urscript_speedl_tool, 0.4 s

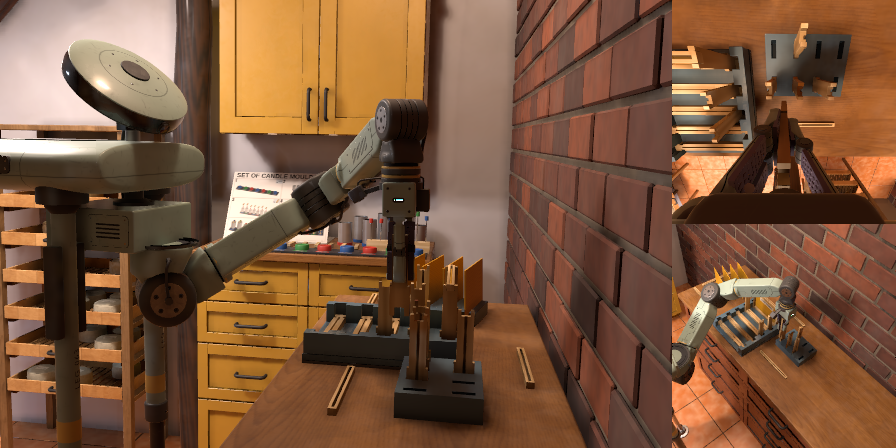R 109 215 1142, 2 100 0, -17 0 -98, 8. Base. Camera 411, 0 12 99, 100 -2 0

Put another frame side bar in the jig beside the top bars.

speedl(in_tool([-0.174, -0.199, 0.042, 0.00, 0.00, 0.00]), a=5)
rq_move(255)
set_base([0.000, 0.000, 0.000])
